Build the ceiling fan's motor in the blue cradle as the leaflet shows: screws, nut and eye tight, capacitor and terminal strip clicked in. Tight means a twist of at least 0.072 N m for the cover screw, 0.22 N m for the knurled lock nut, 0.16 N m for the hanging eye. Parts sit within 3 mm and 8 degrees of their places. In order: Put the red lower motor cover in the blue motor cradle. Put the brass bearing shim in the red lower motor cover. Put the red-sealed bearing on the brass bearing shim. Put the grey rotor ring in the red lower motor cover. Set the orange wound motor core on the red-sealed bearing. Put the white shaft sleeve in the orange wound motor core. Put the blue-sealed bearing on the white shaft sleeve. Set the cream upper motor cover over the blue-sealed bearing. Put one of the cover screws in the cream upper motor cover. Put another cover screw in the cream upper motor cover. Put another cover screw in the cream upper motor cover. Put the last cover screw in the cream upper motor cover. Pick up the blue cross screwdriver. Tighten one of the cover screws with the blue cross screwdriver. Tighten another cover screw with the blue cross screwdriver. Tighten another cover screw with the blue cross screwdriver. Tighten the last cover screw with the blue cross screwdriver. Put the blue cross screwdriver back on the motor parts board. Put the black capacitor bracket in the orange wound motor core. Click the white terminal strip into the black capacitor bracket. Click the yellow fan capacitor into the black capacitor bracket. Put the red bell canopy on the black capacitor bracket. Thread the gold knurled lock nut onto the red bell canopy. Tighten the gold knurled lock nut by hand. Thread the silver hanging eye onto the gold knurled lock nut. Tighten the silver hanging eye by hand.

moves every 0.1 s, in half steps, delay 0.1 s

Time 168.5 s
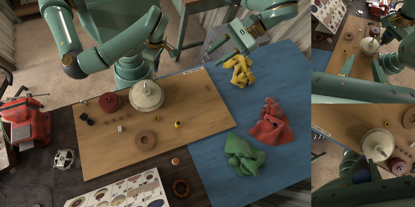C568 R501641356500600501472501404029e436606332 L551612342432570478469499595045e594604419

R493506516498394500500e500506502
R494520514500420500500e502522504
R496528510500448500500
R496522508500474500500
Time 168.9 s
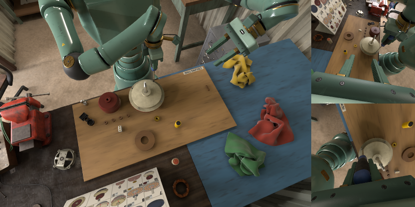C568 R500644359500600500528500404029e436608333 L551611342432570478469499595045e594604420

hold
hold
hold
R500500500
R500504502
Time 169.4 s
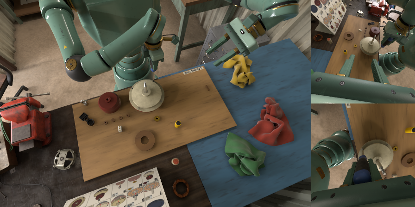C568 R500646359500600500535500406029e436612333 L551611342432570478469499595045e594604420

R500506506500502500500
R498508504500510500500
R498508502500518500500
R500508500500514500500
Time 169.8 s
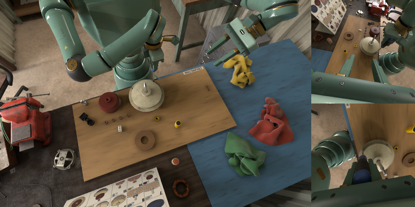C568 R500648360500600500532500405029e436612334 L551611342432570478469499595045e594604420

R500508500500512500500
R500510500500546500500
R498512500500586500500
R498510500500606500500
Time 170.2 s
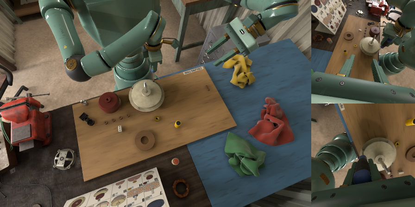C568 R500649360500600500505500400029e435609333 L550611342432570478469499595045e594604420

R496508500500612500500
R496508500500612500500
R496506500500614500500
R498506502500614502500
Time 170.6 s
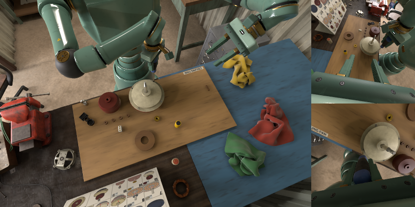C568 R499648360501600500431500427029e433598331 L551611342432570478469499595045e594604419

R498506502500614502500
R494508502500612500500
R494508502500612500500
R496508502500612502500
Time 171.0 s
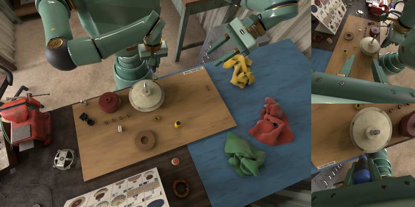C568 R499648360501600500400501490029e433590331 L551611342432570478469499595045e594604419

R496508504500612502500
R496508504500612502500
R498508504500614502500
R498508504500612502500
